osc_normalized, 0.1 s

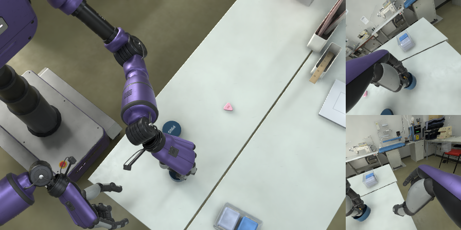R 798 -87 136, 44 58 -68, 79 -61 0, 68, tips 27 17 218, 27 147 219, 11 76 130, -17 70 116, -37 69 104. L 878 178 61, 0 0 -100, -96 -29 0, 3, tips 26 -65 217, 42 -94 219, 11 -95 219, -18 -75 98, -39 -74 89. Camera 1113 -90 1666, -24 27 -93, 78 63 -2

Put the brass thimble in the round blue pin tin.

[0.000, 0.000, 0.000, 0.000, 0.000, 0.000, 0.19, 0.000, 0.000, 0.000, 0.000, 0.000, 0.000, 0.000, 0.000, 0.000, 0.000, 0.000, 0.000, 0.000, 0.000, 0.000, 0.000, 0.000, 0.000, 0.000, 0.000, 0.000, 1.00, 0.000, 0.025, 0.000, 0.000, -0.031, 0.000, 0.001, -0.027, 0.001, 0.000, -0.002, 0.033, 0.006, 0.012, 0.031]
